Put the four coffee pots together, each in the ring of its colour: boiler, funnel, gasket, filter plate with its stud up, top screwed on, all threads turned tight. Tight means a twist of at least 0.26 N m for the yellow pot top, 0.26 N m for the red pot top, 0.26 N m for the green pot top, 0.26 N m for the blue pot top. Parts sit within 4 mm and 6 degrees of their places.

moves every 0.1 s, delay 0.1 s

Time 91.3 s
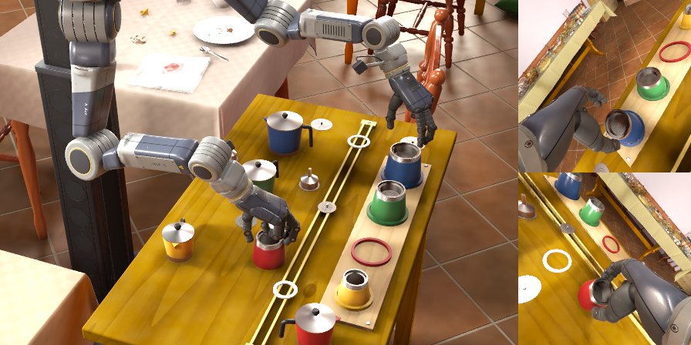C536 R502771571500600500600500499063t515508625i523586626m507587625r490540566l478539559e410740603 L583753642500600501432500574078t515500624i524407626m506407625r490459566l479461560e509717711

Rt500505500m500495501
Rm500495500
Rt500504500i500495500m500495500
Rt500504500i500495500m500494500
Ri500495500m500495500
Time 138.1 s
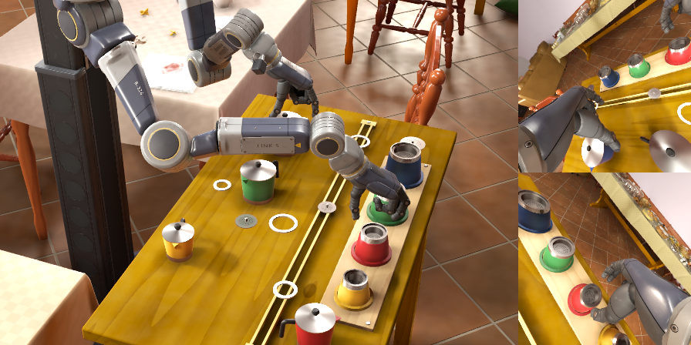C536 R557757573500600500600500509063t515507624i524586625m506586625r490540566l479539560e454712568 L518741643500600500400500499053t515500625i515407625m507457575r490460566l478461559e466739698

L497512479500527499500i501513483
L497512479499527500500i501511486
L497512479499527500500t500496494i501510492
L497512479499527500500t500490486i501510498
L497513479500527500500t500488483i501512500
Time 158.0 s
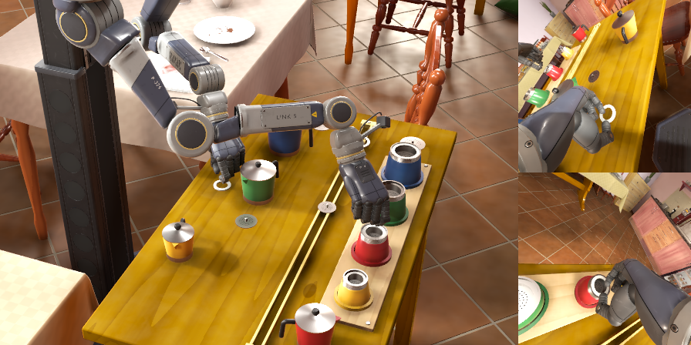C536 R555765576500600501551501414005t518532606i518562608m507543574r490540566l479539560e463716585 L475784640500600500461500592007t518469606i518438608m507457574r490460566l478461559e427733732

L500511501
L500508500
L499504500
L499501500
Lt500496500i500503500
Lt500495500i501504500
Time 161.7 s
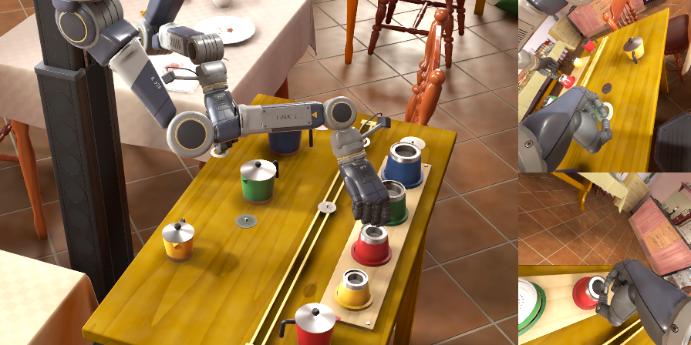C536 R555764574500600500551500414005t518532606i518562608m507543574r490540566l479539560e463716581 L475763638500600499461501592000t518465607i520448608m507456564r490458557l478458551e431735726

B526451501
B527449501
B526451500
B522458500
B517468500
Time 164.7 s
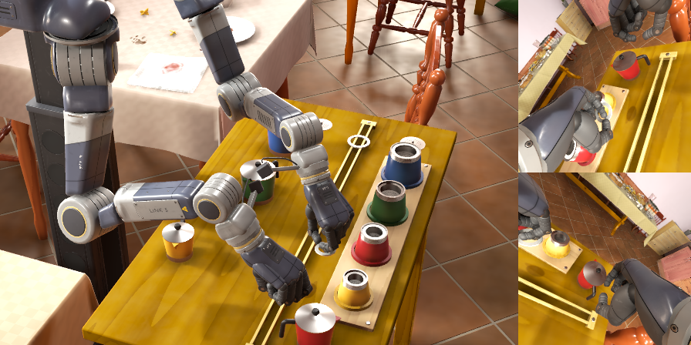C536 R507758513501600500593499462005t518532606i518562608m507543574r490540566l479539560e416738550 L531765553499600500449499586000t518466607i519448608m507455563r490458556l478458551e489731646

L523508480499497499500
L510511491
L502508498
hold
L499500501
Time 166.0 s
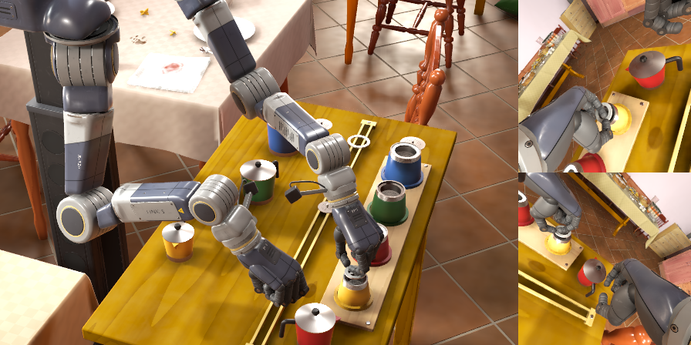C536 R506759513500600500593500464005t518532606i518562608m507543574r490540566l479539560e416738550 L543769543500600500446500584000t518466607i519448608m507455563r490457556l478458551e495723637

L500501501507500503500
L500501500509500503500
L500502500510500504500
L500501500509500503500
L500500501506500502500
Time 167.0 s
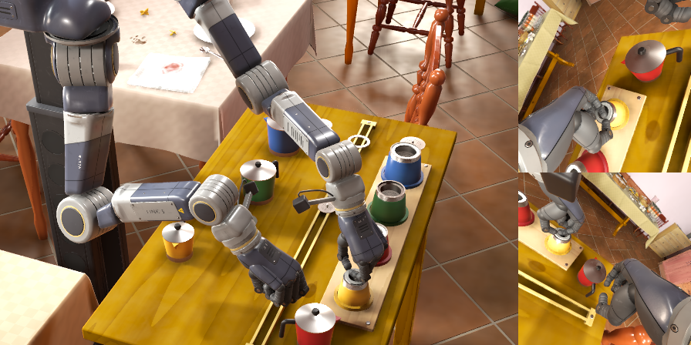C536 R506759513500600500593500464005t518532606i518562608m507543574r490540566l479539560e416738550 L543772543493598518446481582000t518465607i519448608m507455563r490457556l478458551e499713627

L500499501t500501500i500499500
Lt500503500i500498500
Lt500504500i499496500
Lt500504500i499491500m500500502r500502502l500501502
L499499501t500501500m500502507r500501504l500501503
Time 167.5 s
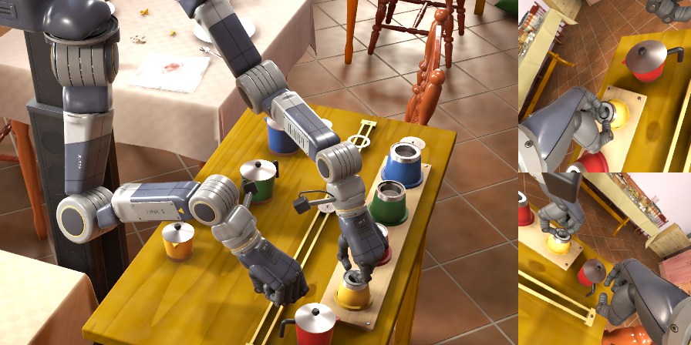C536 R506759513500600500593500464005t518532606i518562608m507543574r490540566l479539560e416738550 L543772543493598518446482582003t518468607i519446607m507455563r490457556l478458551e499713627

Lt499499500m500502508
Li499497501m499501507r500501506l501501505
L499497502497500499500m499500505
L499494502494500498500i499498501m500500502r500501505
L499491503491500497500i500499500m500500502r500500502l500500502
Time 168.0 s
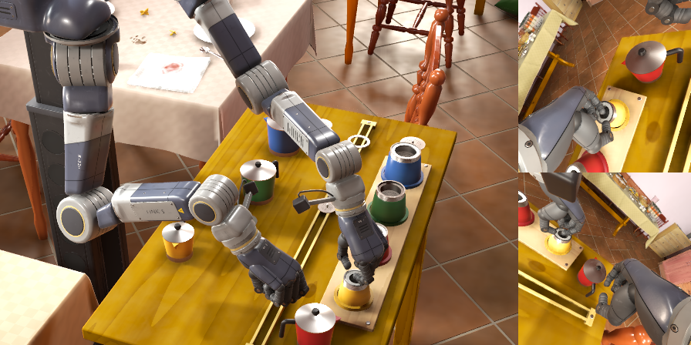C536 R506759513500600500593500464005t518532606i518562608m507543574r490540566l479539560e416738550 L543771543494599516446483583006t517468607i518438608m506457572r490460563l478460557e499714628

L499488503490499496500i500501500r500500502
L499490503491499496500
L498493503494500498500
L499497502497500499500l501501501
hold
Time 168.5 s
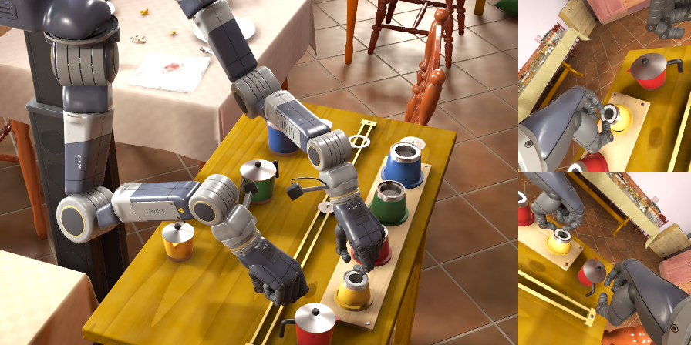C536 R506759513500600500593500464005t518532606i518562608m507543574r490540566l479539560e416738550 L543767544499600501445499584006t517468607i518438608m506457574r490460566l478460559e496722636

hold
hold
hold
L500493508500495500500i500499500
L502489517500488500500
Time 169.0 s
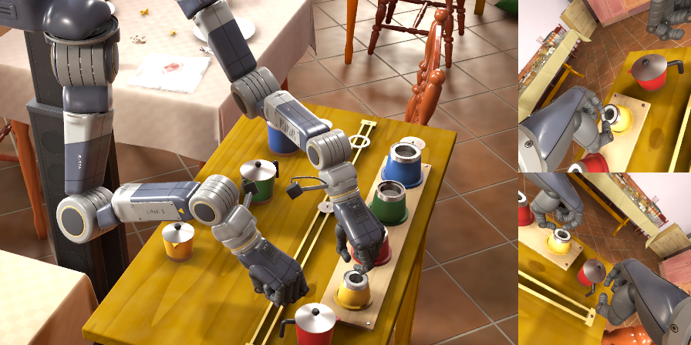C536 R506759513500600500593500464005t518532606i518562608m507543574r490540566l479539560e416738550 L543766544500600500444500583006t517468607i518438608m506457574r490460566l479461560e496722636

L503493533500481500500
L505499548500476500500
L506502557500474500500
L507503560500474500500
L507504561501474500500
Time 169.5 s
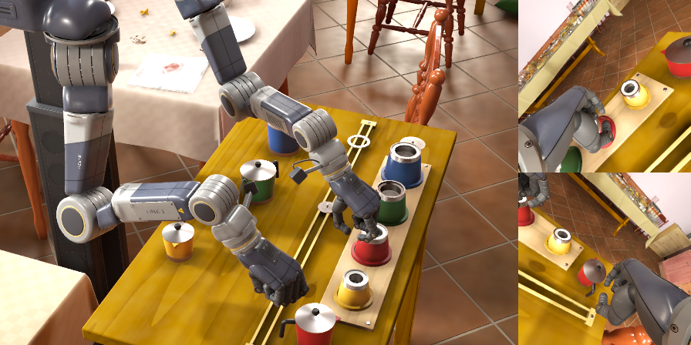C536 R506759513500600500593500464005t518532606i518562608m507543574r490540566l479539560e416738550 L546765566500600499416500555006t517468607i518437608m506457574r490460566l479461560e489731647

L507505562501474500500
L507505562501473500500
L507505562500473500500
L507505562500474500500
L507505561501474501500
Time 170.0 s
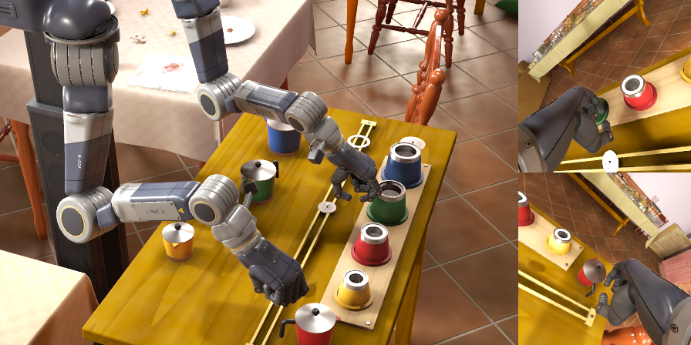C536 R506759513500600500593500464005t518532606i518562608m507543574r490540566l479539560e416738550 L550767599500600499400500508006t517468607i518437608m506457574r490460566l479461560e476738659

L507505561501474501500
L507505561501474500500
L507505561501473500500
L507504561501473500500
L507504561500474500500
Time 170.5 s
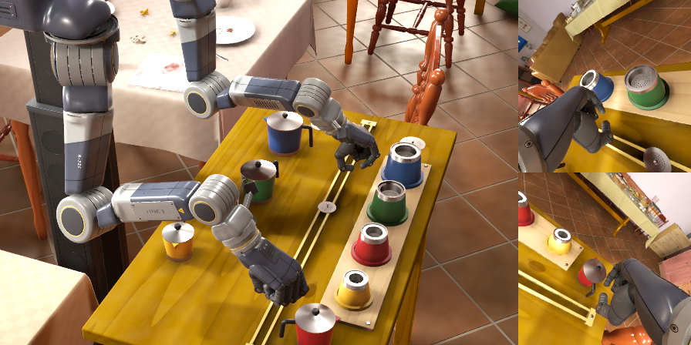C536 R506759513500600500593500464005t518532606i518562608m507543574r490540566l479539560e416738550 L554770632500600500409500459006t517468607i518437608m506457574r490460566l479461560e468740665

L507505561500474500500
L507505561501474500500
L507506560501474500500
L506509554500474500500
L505513546501475500500
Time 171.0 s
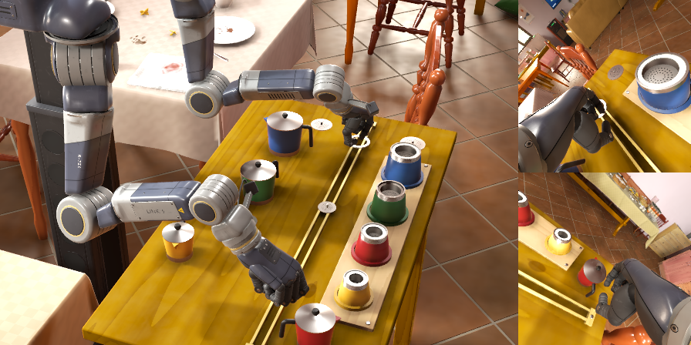C536 R506759513500600499593500464005t518532606i518562608m507543574r490540566l479539560e416738550 L558773664500600499439499421006t517468607i518437608m506457574r490460566l479461560e468740666

L502515527501479500500
L500516509501485500500
L499510501500492500500
hold
hold
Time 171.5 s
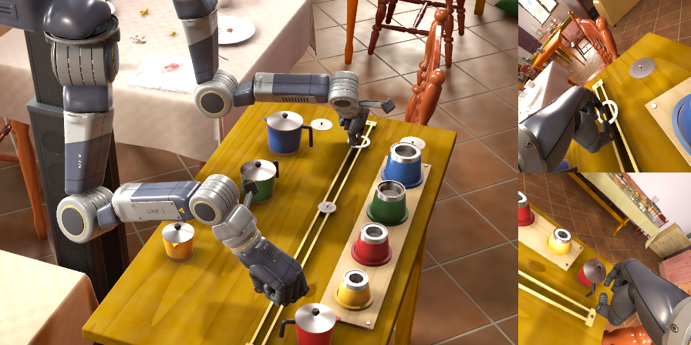C536 R506759513500600499593500464005t518532606i518562608m507543574r490540566l479539560e416738550 L559780674499600500464500407006t517468607i518437608m506457574r490460566l479461560e473740665

hold
L500499500
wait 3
L499505500500500499500
L499511499
L499512499
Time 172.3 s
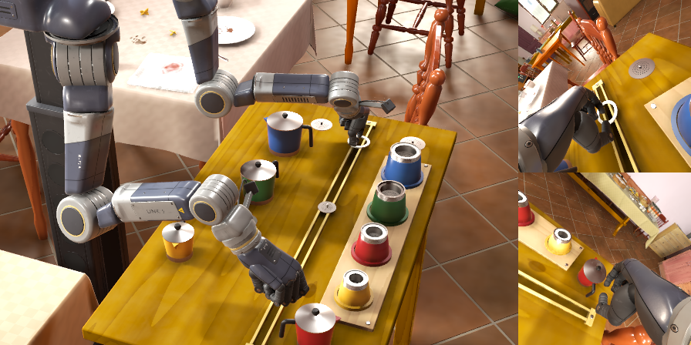C536 R506759513500600499593500464005t518532606i518562608m507543574r490540566l479539560e416738550 L559781674500600500464500407006t517468607i518437608m506457574r490460566l479461560e472740665

L499509500
hold
L499501501
Lt500496500i500505500
Lt500495500
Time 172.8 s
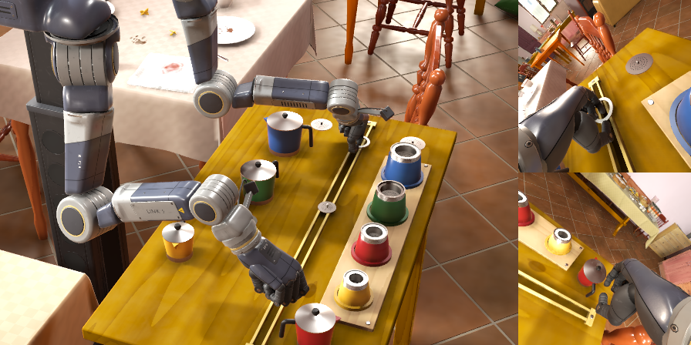C536 R506759513500600499593500464005t518532606i518562608m507543574r490540566l479539560e416738550 L559785674500600500464500407006t517468607i518437608m506457574r490460566l479461560e472740665

Li501506500
Li501506499
Li501506499
Li500506499
Lt500498500i500504500
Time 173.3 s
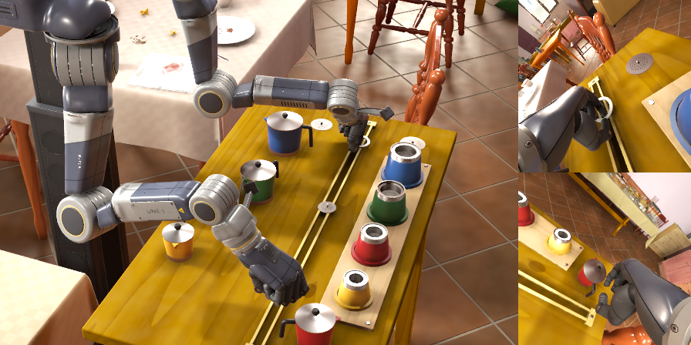C536 R506759513500600499593500464005t518532606i518562608m507543574r490540566l479539560e416738550 L559785674500600500464500407000t517463607i519445608m506457574r490460566l479461560e472740665

Lt500500499i500501499r500500499
Lt501497497i501503497m500500497r500500497l500500498
Ll501500497
Lt501495498i501505498m500500497r500500497
Lm500500497r500500497l501499497
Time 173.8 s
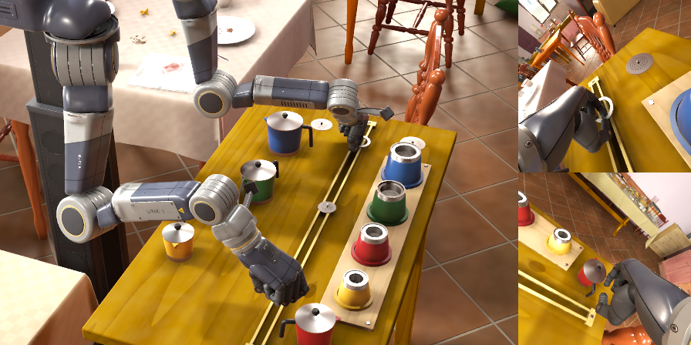C536 R506759513500600499593500464005t518532606i518562608m507543574r490540566l479539560e416738550 L559785674500600500464500407000t517464606i519447608m506457571r490460564l479461558e472740665

Lm500500497r500500497
Lt501495497m500500497r500500497l500500498
Lm500500497r500500497l500500498
L499498500
L499488500m500500497r500499498l500499498
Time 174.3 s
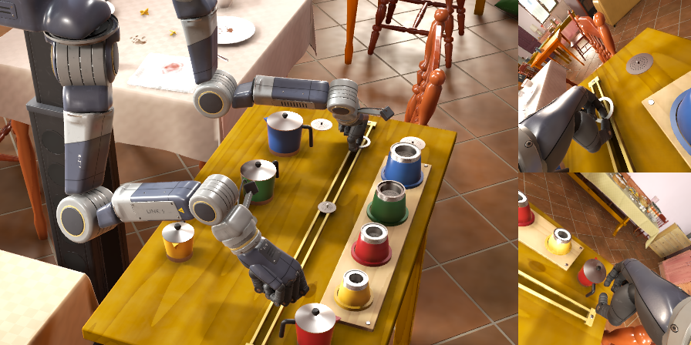C536 R506759513500600499593500464005t518532606i518562608m507543574r490540566l479539560e416738550 L559785674500600500464500407000t517464607i519447608m506457567r490460560l479461554e472740665

L499477499500501500500
L501464491500505500500
L502457480500509500500t501495498i501505497m500499499r500499499l500499499
L503463463500511500500
L504476448500512500500e516495494
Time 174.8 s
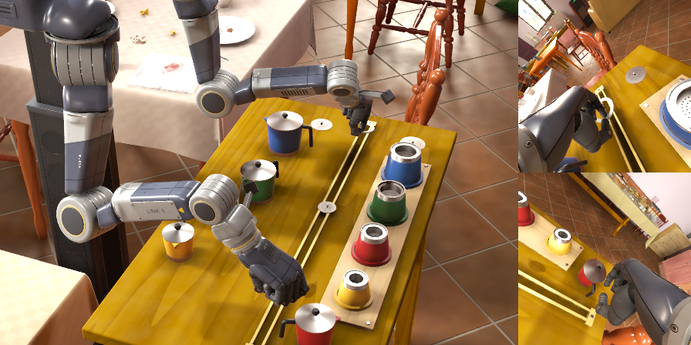C536 R506759513500600499593500464005t518532606i518562608m507543574r490540566l479539560e416738550 L560768668500600500456500410000t517464607i519447608m506456564r490459558l478459552e474739664

L505485440500512500500m500499499r500499499
L505490439500512500500
L504492438500512500500
L504492439500512500500
L505493439499512500500
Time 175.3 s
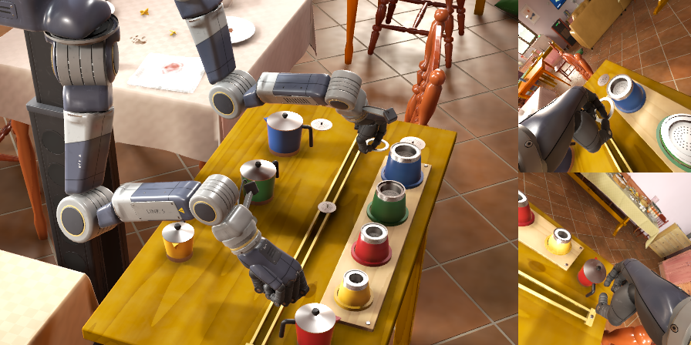C536 R506759513500600499593500464005t518532606i518562608m507543574r490540566l479539560e416738550 L563761634500600501436501423000t517464607i519447609m506455563r490458557l478459552e483736658

L505495439499513500500
L504500444499513500500
L503506452499512500500
L502512472499509500500
L500515491500507500500
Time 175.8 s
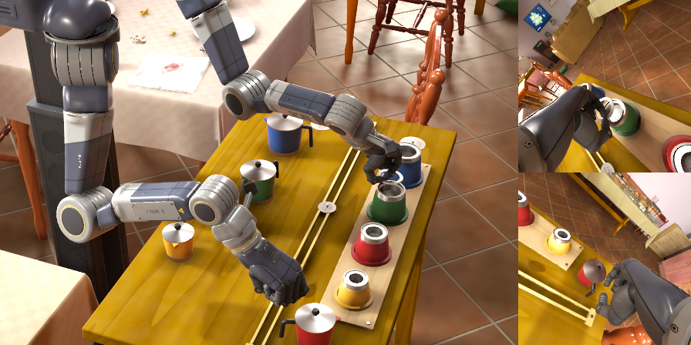C536 R506759513500600500593500464005t518532606i518562608m507543574r490540566l479539560e416738550 L565762605500600500421500439000t517464607i519447609m506455563r490458557l478459552e491729646

L500511502
hold
L500499502499500500500
L499499501
hold
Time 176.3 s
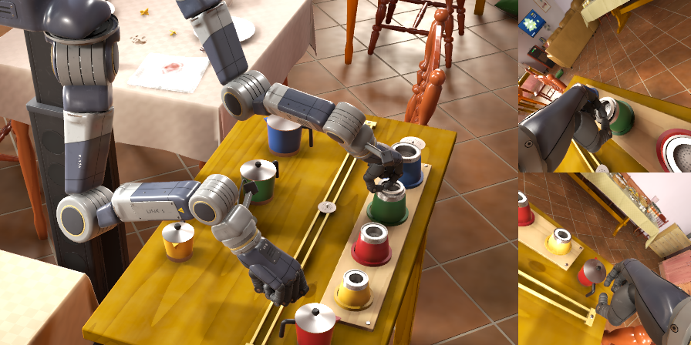C536 R506759513500600500593500464005t518532606i518562608m507543574r490540566l479539560e416738550 L565766604500600500418500443000t517464607i519447609m506455563r490458557l478459552e491730646

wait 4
L500501501
L500503502501500501500
L500504502
L500503501
L501502502
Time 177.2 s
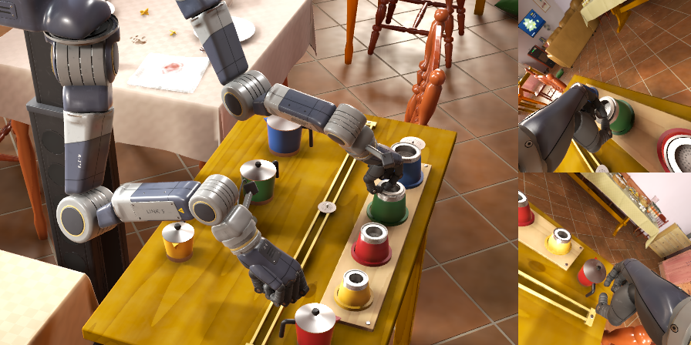C536 R506759513500600500593500464005t518532606i518562608m507543574r490540566l479539560e416738550 L565767604499600501418500443000t517464607i519447609m506455563r490458557l478459552e491730646

Lt501497498i501504497
L500500502t500499499i500501499
Lt500501500i500499500
Lt500502500i500497500
Lt500504500i500496500
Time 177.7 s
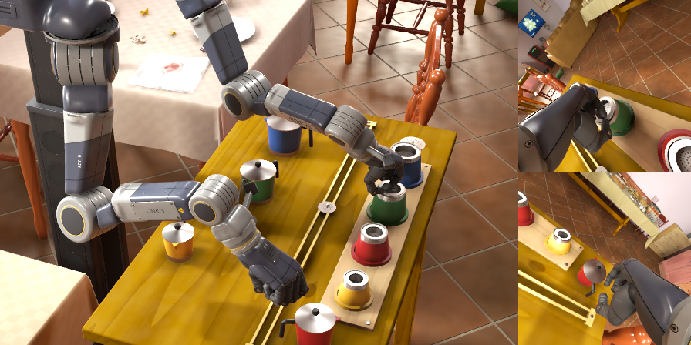C536 R506759513500600500593500464005t518532606i518562608m507543574r490540566l479539560e416738550 L566768605499600501418500443000t517464607i519447608m506455563r490458557l478459552e491730646

Lt500506501i499492500m500500502r500500501l500501501
Lt500502500m500501505r500500503l501502503
Lm500500506r500501504l501502506
L499498501m500500506r500503504
L499494501i499500500m500500505r500501505
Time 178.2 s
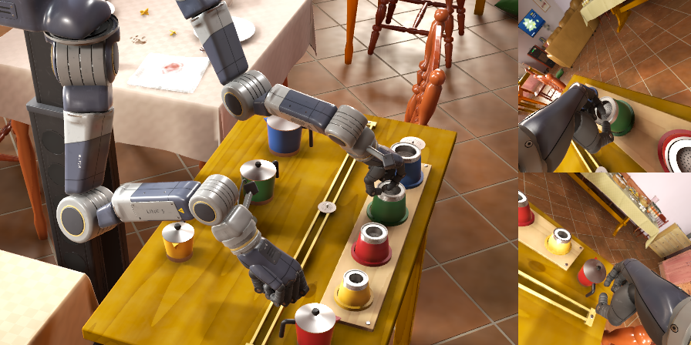C536 R506759513500600500593500464005t518532606i518562608m507543574r490540566l479539560e416738550 L566768605499600501418500443006t517468607i519439608m506456568r490459560l479461555e491730646

L499489501499500499500m500501505r500500504l500500502
L500487501r500499504l500500502
L499490501499500499500
L499494501
hold
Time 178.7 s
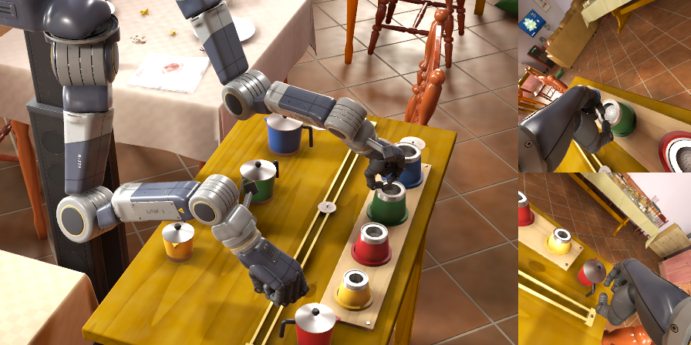C536 R506759513500600500593500464005t518532606i518562608m507543574r490540566l479539560e416738550 L566763605500600500418500443006t517468606i518438608m506457574r491460566l479461559e491730646

hold
hold
R503501512 L498492506500504500500
R507503525500499499500 L497483511500508500500
R511506540500497499500e500504514 L495474518500511500500
R515508552500497499500 L493466524500514500500
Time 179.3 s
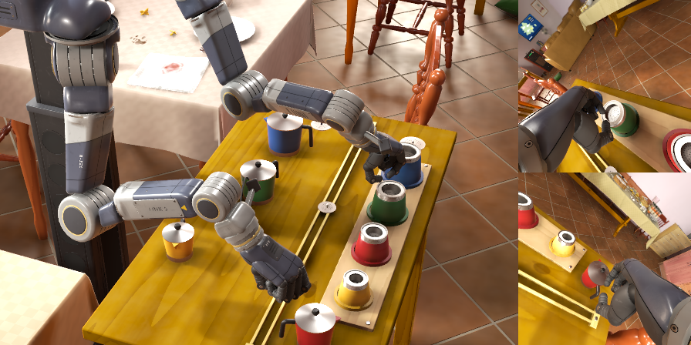C536 R507760518500600500593500465005t518532606i518562608m507543574r490540566l479539560e416739553 L565759607500600500415500448006t517468606i518438608m506457574r491459566l479461560e490731648

R517509559500497499500 L492459528500515500500
R518509562500497499500 L492457529500516500500
R518510562499496499500 L492461527501516500500
R519510561499496499500 L493466523501515500500
R519510561500497499500e516497480 L495475516501512501500
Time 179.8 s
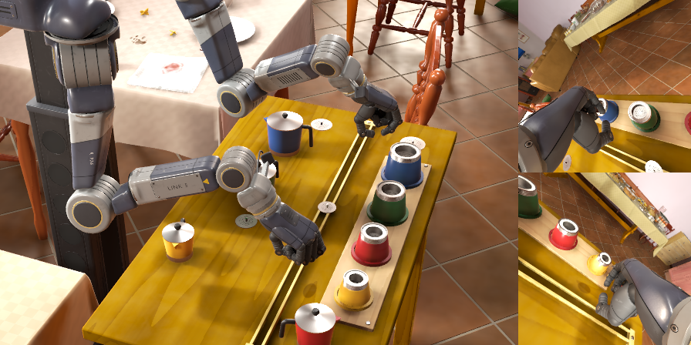C536 R517765548502600499596498471005t518532606i518562608m507543574r490540566l479539560e418740561 L562739621501600500404501474006t517468606i518438608m506457574r491459566l479461560e488734656

R518510561501497499500e525494475 L497484510500509501500
R518511560500497499500e533492477 L499492505500505500500
R518510561500497498500e542491484
R518510562501497498500e547489493
R518510561501497499500
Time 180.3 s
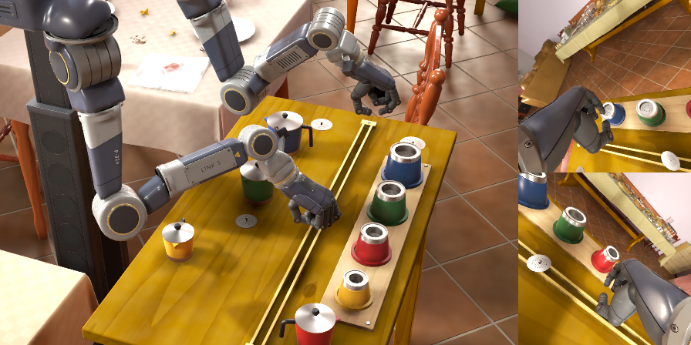C536 R528771581504600498597496476005t518532606i518562608m507543574r490540566l479539560e433737550 L561731626500600500401500487006t517468606i518438608m506457574r491459566l479461560e489733657

R517510558500497499500
R515510552500497498500
R509511536501497499500
R504511519501497499500 L498499500
R501507506
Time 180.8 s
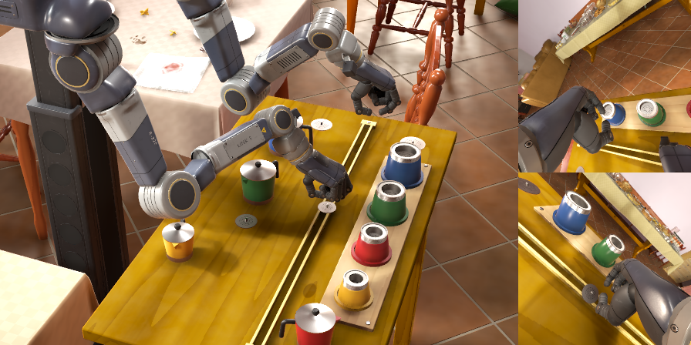C536 R537777609505600499598495482005t518532606i518562608m507543574r490540566l479539560e455731556 L561731626500600500401500487006t517468606i518438608m506457574r491459566l479461560e489733657

R499502501
hold
hold
R499499500
hold
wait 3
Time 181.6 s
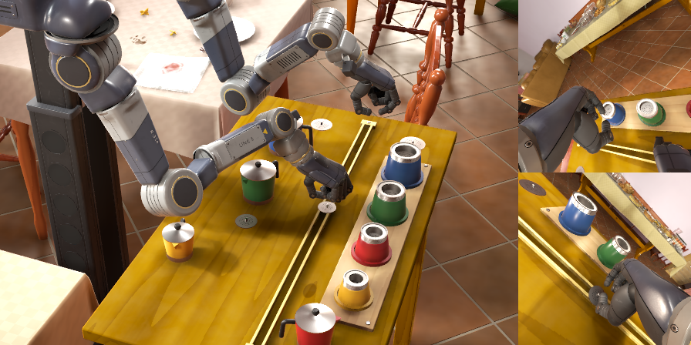C536 R537778611506600499598494483005t518532606i518562608m507543574r490540566l479539560e455731557 L561731626500600500401500487006t517468606i518438608m506457574r491459566l479461560e489733657

R499499499
L499499499
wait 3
R498507500
R497514500
R498514500
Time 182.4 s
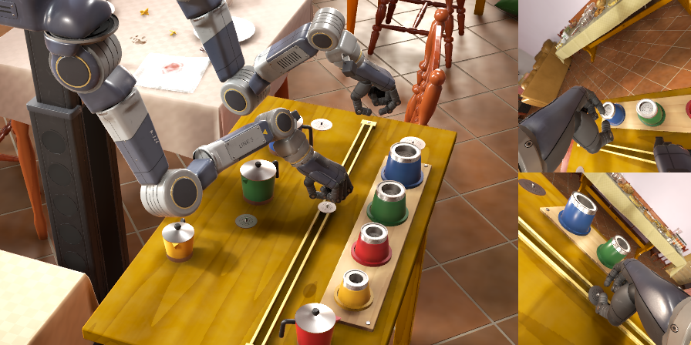C536 R537780611506600499598494483005t518532606i518562608m507543574r490540566l479539560e455731557 L561731626500600500401500487006t517468606i518438608m506457574r491459566l479461560e489733657

R499510499
R499505500
hold
hold
Rt500504500i500496500
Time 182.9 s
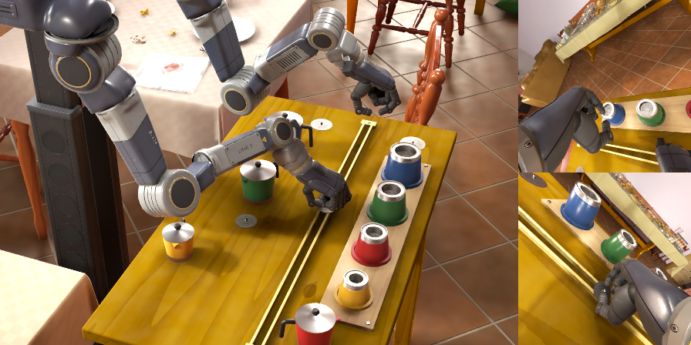C536 R537784611506600499598494483005t518532606i518562608m507543574r490540566l479539560e454732557 L561731626500600500401500487006t517468606i518438608m506457574r491459566l479461560e489733657

Rt500505500
Ri501495500
Ri501495500
Ri501495500
Rt500501500i500495500
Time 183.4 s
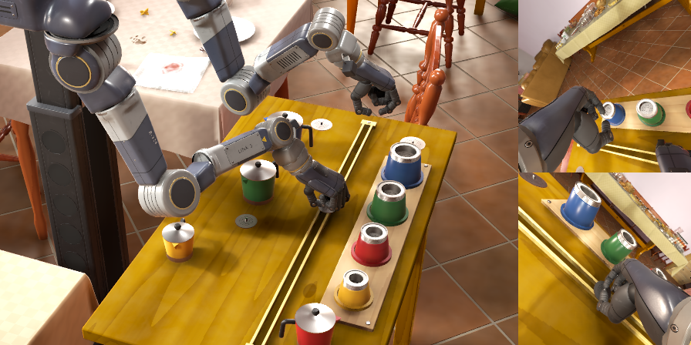C536 R537784611506600499598494483000t518537606i519556608m507543574r490540566l479539560e454732557 L561731626500600500401500487006t517468606i518438608m506457574r491459566l479461560e489733657

Rt500499499i500499499
Rt500502498i500498498m500500497r500500498l500500498
Rr500500497l501500497
Rt501505498i501496498m500500497
Rm500500497r500500497l501501497
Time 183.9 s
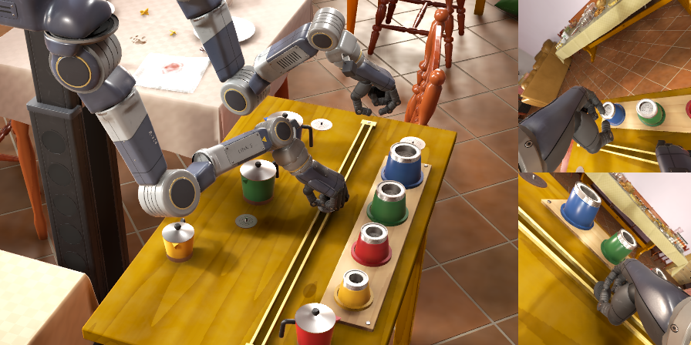C536 R537784611506600499598494483000t517537606i519554607m507544572r490540564l479539557e454732557 L561731626500600500401500487006t517468606i518438608m506457574r491459566l479461560e489733657

Rt501504499m500500497r500500497
Rm500500497l500500498
R499498499m500500497r500500497l500500498 L499500501
R499491497m500500497l500500498e504497496 L503506507500502500500
R500483492 L509512515500504500500
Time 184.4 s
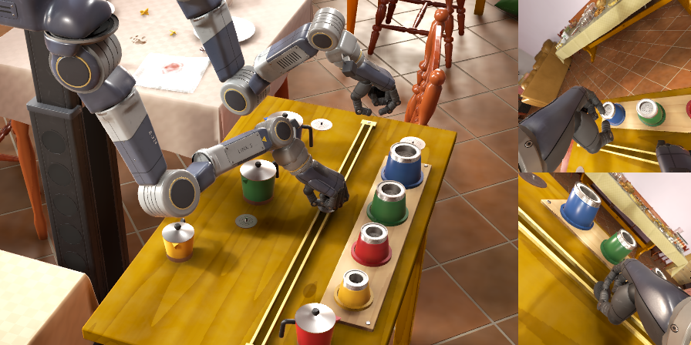C536 R537784611506600499598494483000t518537606i519554607m507544567r490540560l479540554e454732557 L561731626500600500401500488006t517468606i518438608m506457574r491459566l479461560e489733657

R502480476m500500497r500501498l500501498 L515521526500505499500
R504481459500499500500 L520528533500506498500
R505483448500498500500 L523532538500507499500
R506484444500497500500m500501499r499501499l500501499e481501478 L525533540500508499500
R506485442e484499478 L526535542499508498500
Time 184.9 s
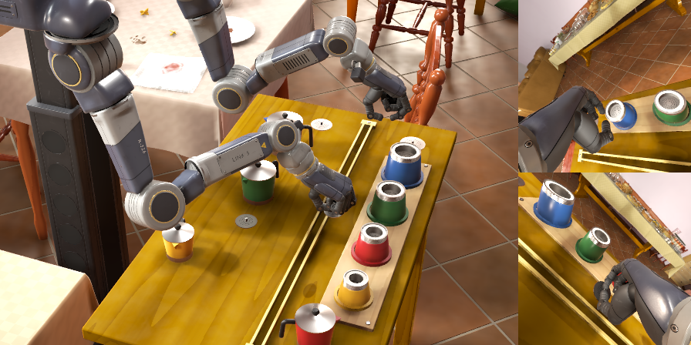C536 R539774592506600499599494485000t518537606i519554607m507544564r490541557l478541552e448732549 L571745642501600500400501499006t517468606i518438608m506457574r491459566l479461560e484736664

R506485442499498500500e486497479 L526535542499507498500
R506486443499498499500e489496480 L526534542500507498500
R506486443500498499500e492493479 L527534542500508498500
R506486442500498500500 L527535542500508498500
R506488443499498500500 L526534541500507498500
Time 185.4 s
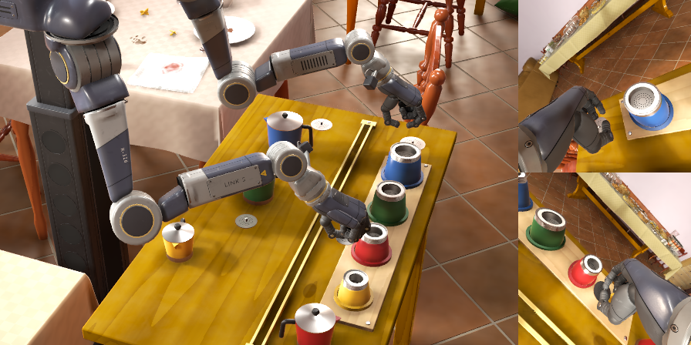C536 R543766560507600500599493489000t518537606i519554607m507545563r490542557l478542551e440731538 L586765665503600499401503514006t517468606i518438608m506457574r491459566l479461560e484736669

R505495448500498500500 L523532537500507498500
R504503457500498499500 L520529532500507498500
R502509475 L513523522500506498500
R499513491500499500500 L506516511500504498500
R498510500500499500500 L501508504501502499500
